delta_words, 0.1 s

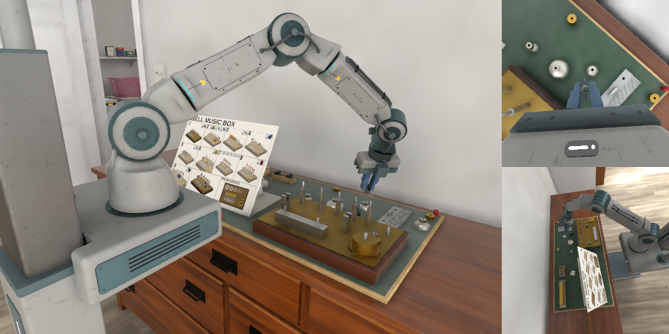R 358 351 895, -2 91 41, 100 0 7, 15. Base. Camera 462, 0 31 95, 100 0 0

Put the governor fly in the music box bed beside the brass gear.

R left 3 up 13 near 42 ccw 10 close 15 B500500500
